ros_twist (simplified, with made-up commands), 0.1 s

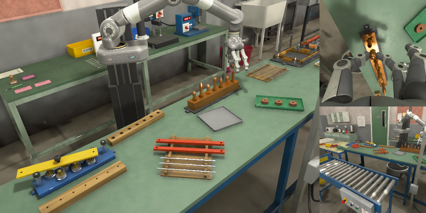R 90 703 179, 4 1 -100, 96 27 4, 13, tips 0 -19 175, 30 94 176, 0 17 178, -30 94 176. Base. Camera 1590 191 801, -87 2 -50, 7 99 -9

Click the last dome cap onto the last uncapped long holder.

twist: {linear: {x: -0.039, y: 0.024, z: 0.001}, angular: {x: -0.02, y: -0.01, z: 0.00}}
gripper: {position: 0.000}
thumb: {thumb_x: 0.000, thumb_y: 0.000, thumb_z: 0.000}
index: {index_x: 0.000, index_y: 0.000, index_z: 0.000}
middle: {middle_x: 0.000, middle_y: 0.000, middle_z: 0.000}
ring: {ring_x: 0.000, ring_y: 0.000, ring_z: 0.000}
cmd_vel: {linear: {x: 0.000, y: 0.000}, angular: {z: 0.00}}
